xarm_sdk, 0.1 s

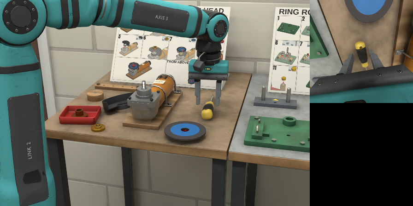R 406 -441 53, 0 0 -100, 17 99 0, 46. Camera -780 -347 532, 92 5 -38, 4 -100 -3
arm.set_servo_cartesian([406.0, -440.7, 52.8, 179.8, 0.1, 170.3])
arm.set_gripper_position(358)

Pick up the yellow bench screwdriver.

arm.set_servo_cartesian([405.2, -440.3, 21.4, 179.9, 0.2, 170.2])
